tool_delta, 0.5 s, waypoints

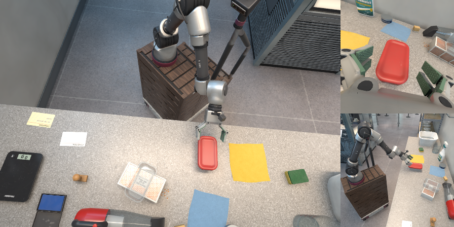R 256 857 234, -7 54 -84, -100 0 8, 112. Camera 971, 6 92 39, 100 -7 0

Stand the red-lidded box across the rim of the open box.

R492497570502500499500
